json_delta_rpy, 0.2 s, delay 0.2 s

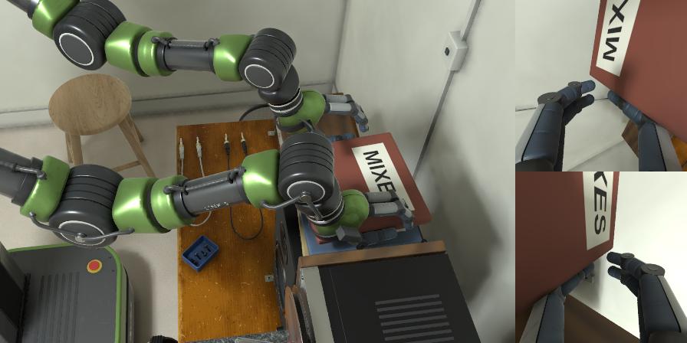R 849 -345 528, 86 6 -51, 50 16 85, 18, tips 0 -18 145, 12 17 146, -12 17 146. L 829 -135 526, 86 0 -51, -50 -15 -85, 18, tips 0 18 145, 12 -17 147, -12 -17 147. Camera 574 -789 1291, 7 60 -79, 99 -12 0

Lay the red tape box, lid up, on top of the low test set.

{"right": {"position": {"x": 3.7, "y": 41.5, "z": 1.6}, "rotation": {"roll": 0.1, "pitch": 0.1, "yaw": -1.5}, "grip": 0.12}, "left": {"position": {"x": 8.0, "y": 42.3, "z": 1.2}, "rotation": {"roll": -0.2, "pitch": 0.4, "yaw": -1.4}}}
